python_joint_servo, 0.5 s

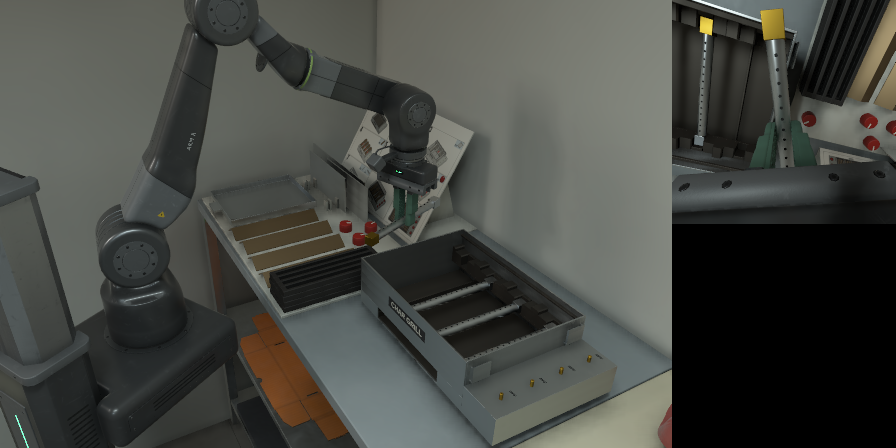R joints 34 34 79 1 67 -25, 452 -340 1036, 1 1 -100, 17 99 1, 16. Torso joints 485. Base. Camera -492 -814 1603, 72 49 -48, 55 -83 -2
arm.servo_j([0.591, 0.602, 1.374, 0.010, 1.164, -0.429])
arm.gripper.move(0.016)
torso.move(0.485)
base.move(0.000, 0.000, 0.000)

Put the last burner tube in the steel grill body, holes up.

arm.servo_j([0.690, 0.697, 1.312, -0.005, 1.133, -0.164])
arm.gripper.move(0.000)
